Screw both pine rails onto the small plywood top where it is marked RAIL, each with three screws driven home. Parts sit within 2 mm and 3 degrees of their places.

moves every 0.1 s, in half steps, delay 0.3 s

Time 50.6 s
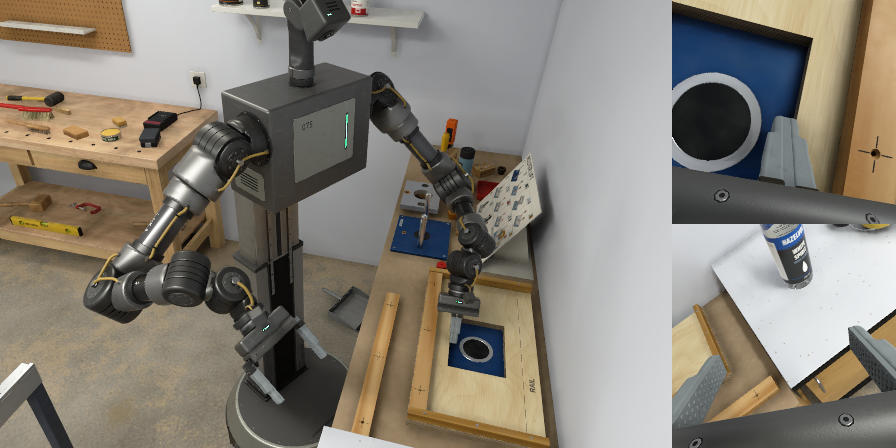C534 R490691400568558455438513423110e389680443 L587759487490585448403502522000e594689585

L465500508
L469500507
hold
hold
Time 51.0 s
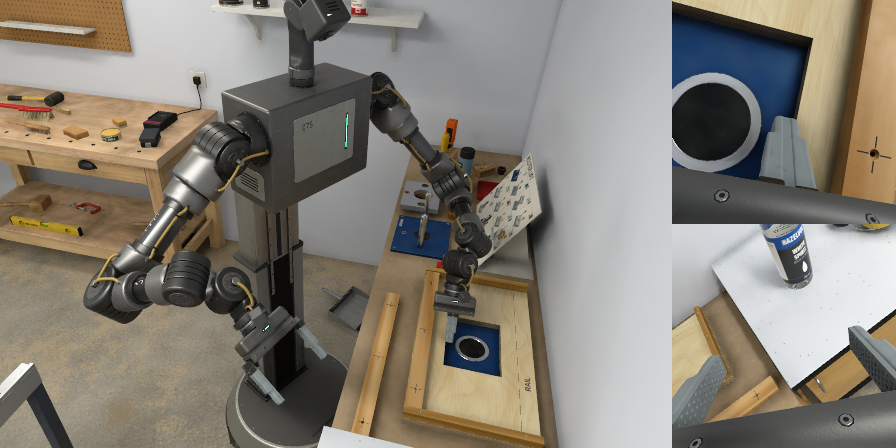C534 R490691400568558455438513423110e389680443 L585759488490585448403502522000e594690586

hold
L484500503500502503500
hold
hold
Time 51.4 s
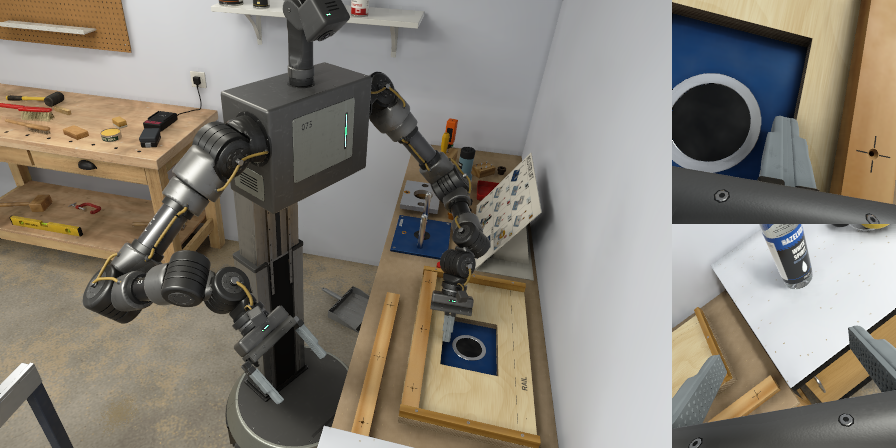C534 R490691400568557455438513423110e389680443 L583759489489585449403501523000e593690587

hold
L484500503
L481500502
L478500505
L478502505
hold
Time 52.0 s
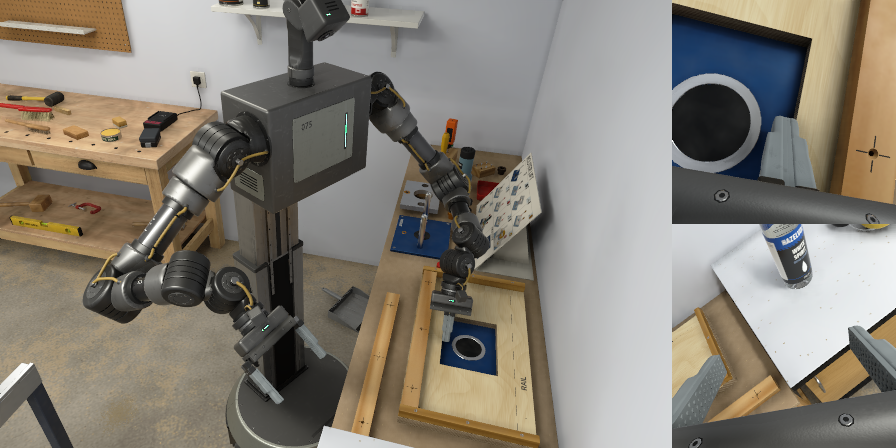C534 R490691400568557455438513423110e389680443 L583759489489585448403501523000e593690587

L484502503
hold
hold
L496484501
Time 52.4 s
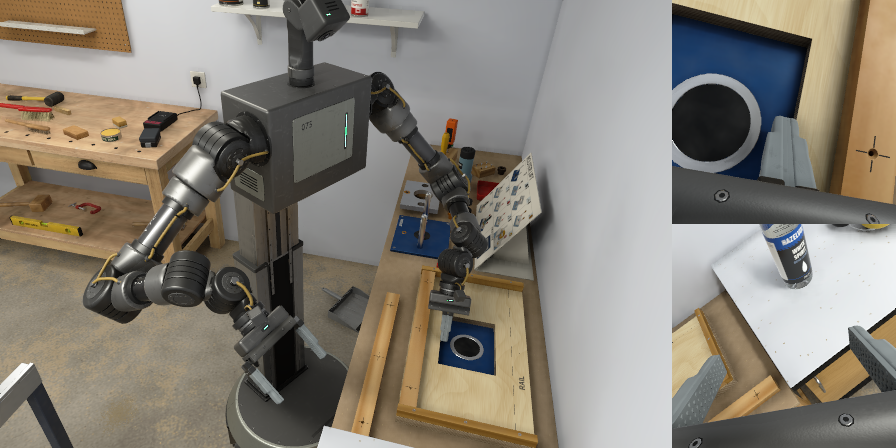C534 R490691400568557455438513423110e389680443 L581759489489585448403501523000e593690587

L502462499
L503434497
L495422497498500501540
L467418488497500503540
L437422476493500503540
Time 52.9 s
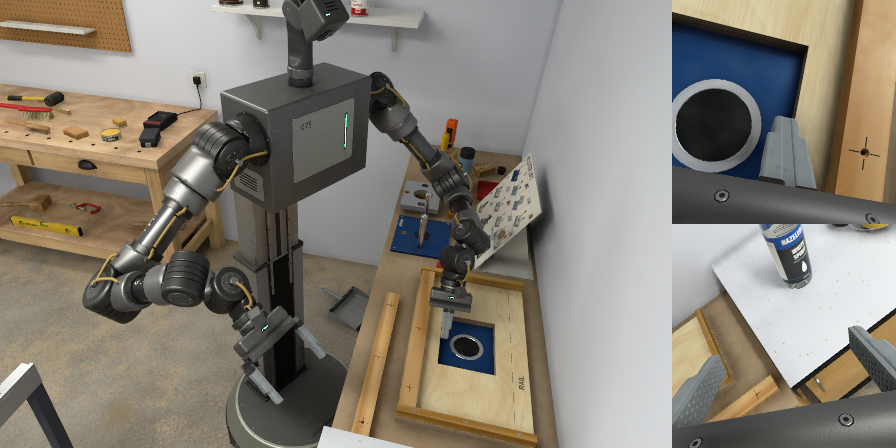C534 R489691400568557455438513423110e389680443 L581755489488585448403501524000e594689587

L408430466488502504540
L390442463485502504540e469526468
L382470462485500504527
L379500461484500505500
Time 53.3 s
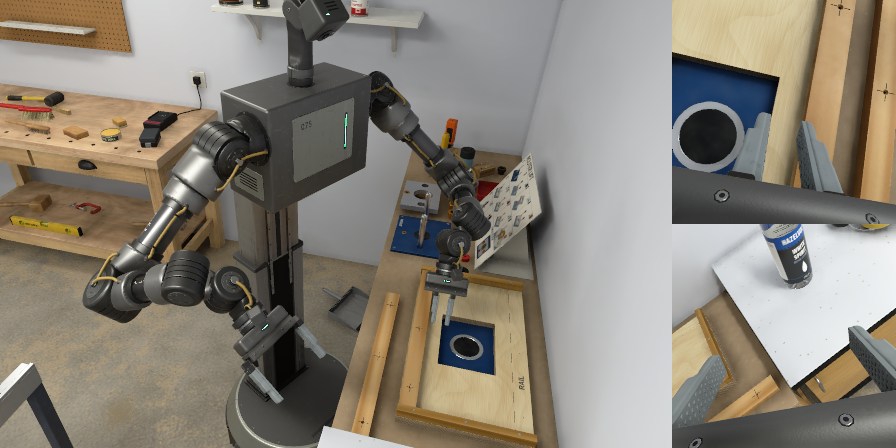C534 R490691400568557455438513423110e389680443 L573739486487583445403500524032e597686585

L387530462485500504500
L398546466485502504500
L420546474488500502500
L444536481490500500500
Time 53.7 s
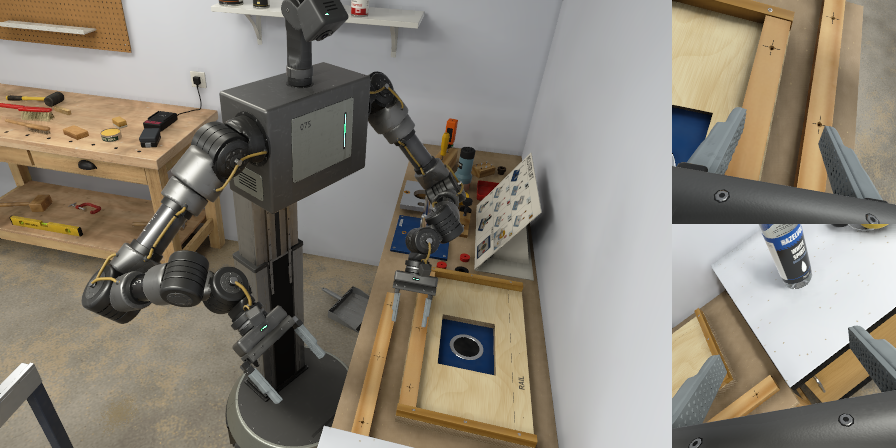C534 R489691400568557455438513423110e389680443 L550734478484576437403500524066e589693579

L472520491
L490508498
hold
hold
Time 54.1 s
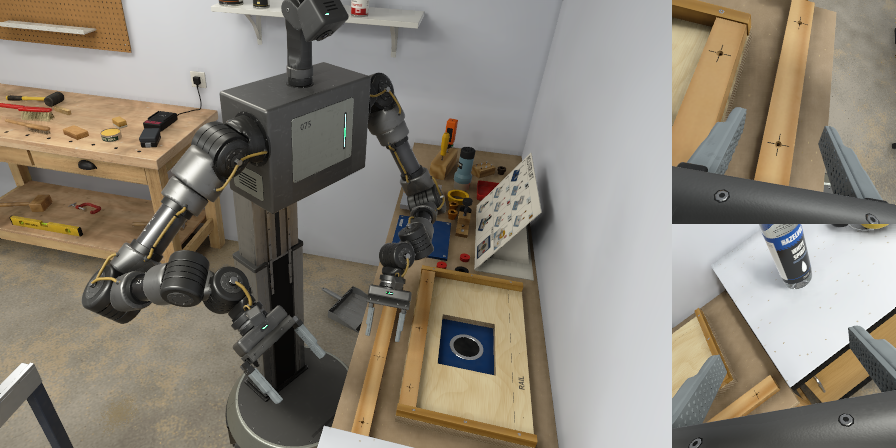C534 R489691400568557455438513423110e389680443 L536742473483572432403500524066e575702580

hold
L499520498
L500542497
L500556497
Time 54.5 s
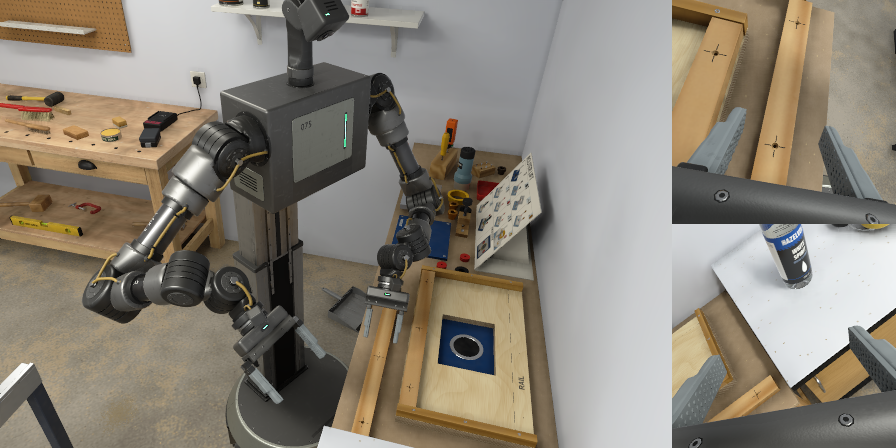C534 R490691400568557455438513423110e389680443 L535743473483571431403500524066e574703580

L500556497
L499552498
L500546500
L498538501
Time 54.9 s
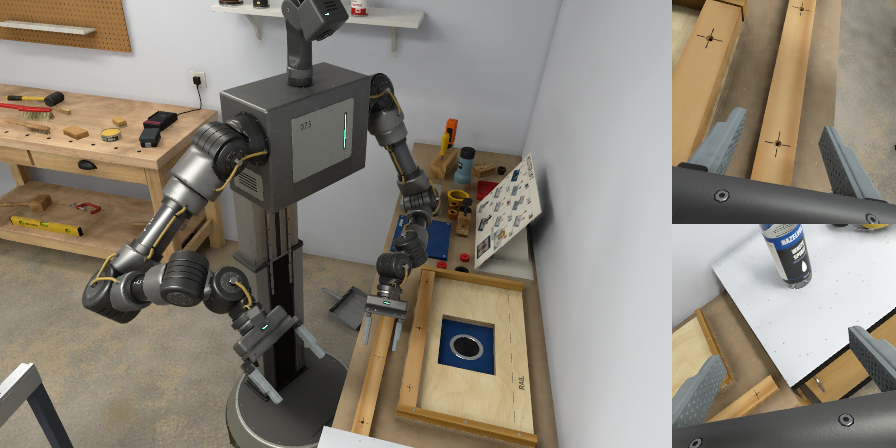C534 R489691400568557455438513423110e389680443 L535751472483571432403500525066e572704581

L498530501
L500516500
hold
hold
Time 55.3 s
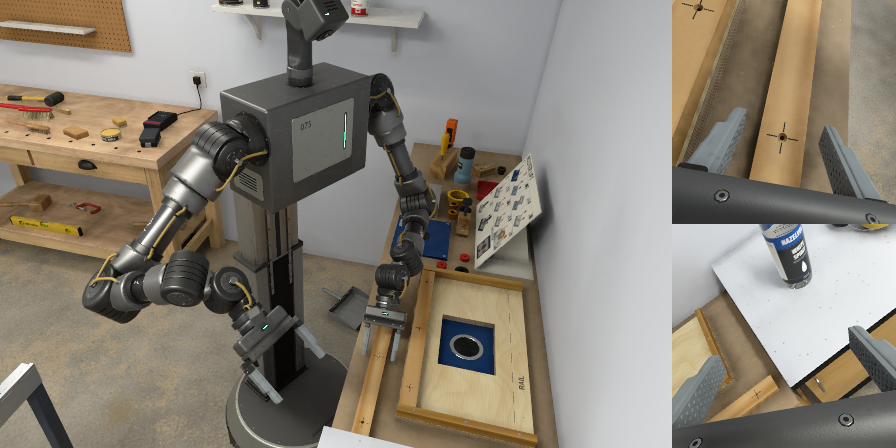C534 R489691400568557455438513423110e389680443 L534760472483571432403500525066e570706581

L500500500500500500460
L501500502500500500460
L500500500500500500460
L500500500500500500460
L500500500500500500460
